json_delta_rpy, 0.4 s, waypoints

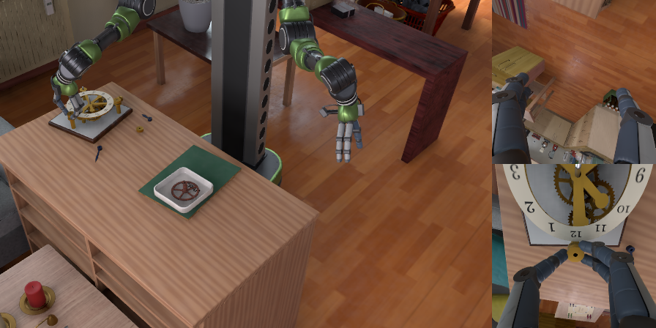R 636 -287 886, 0 0 -100, -10 100 0, 15, tips 0 -16 145, 12 15 146, -12 16 146. L 531 685 1057, 33 34 -88, -94 6 -33, 126, tips 0 75 145, 12 -74 147, -12 -74 147. Base. Camera 1761 931 2073, -67 -32 -67, -46 89 4

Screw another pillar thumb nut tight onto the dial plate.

{"right": {"position": {"x": 0.2, "y": 0.4, "z": 0.0}, "rotation": {"roll": -0.2, "pitch": 0.2, "yaw": -25.1}, "grip": 0.11, "thumb": {"thumb_x": 0.0, "thumb_y": -1.2, "thumb_z": 0.1}, "index": {"index_x": 0.0, "index_y": 1.0, "index_z": 0.0}, "middle": {"middle_x": 0.0, "middle_y": 1.0, "middle_z": 0.0}}, "left": {"position": {"x": 0.3, "y": 0.3, "z": -0.4}, "rotation": {"roll": -0.1, "pitch": 0.0, "yaw": 0.0}}}
